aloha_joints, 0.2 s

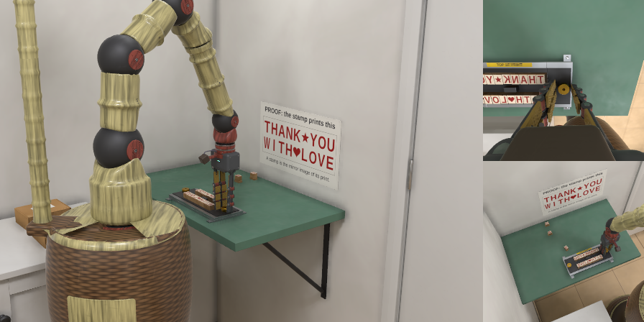R joints 33 5 41 107 0 27 13, 399 -238 43, 0 0 -100, -73 -69 0, 34. Torso joints 254. Camera -1448 -416 723, 96 7 -28, 7 -100 1
[0.577, 0.093, 0.716, 1.861, 0.005, 0.469, 0.233, 0.26, 0.254]

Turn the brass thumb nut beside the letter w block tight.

[0.576, 0.093, 0.716, 1.861, 0.003, 0.472, -0.309, 0.26, 0.254]
